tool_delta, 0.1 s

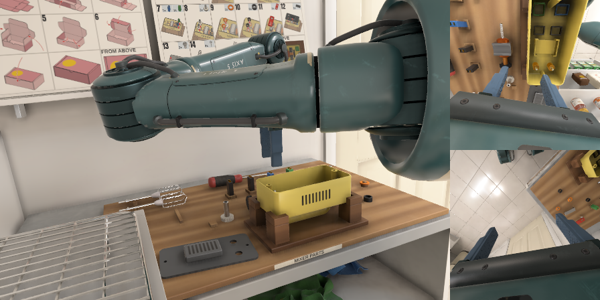R 485 -23 614, 0 100 0, -99 0 16, 110. L 81 176 610, 0 100 0, 14 0 -99, 62. Base. Camera 1213, -2 25 97, 100 9 0

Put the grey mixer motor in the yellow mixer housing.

L502488499500500456500 B500500500
